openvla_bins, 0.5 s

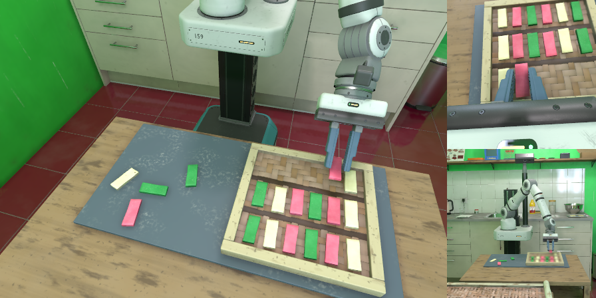R 213 26 511, -18 98 9, -96 -19 20, 21. Camera 1242, -2 -68 -73

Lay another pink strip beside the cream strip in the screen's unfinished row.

128 144 142 128 128 128 40
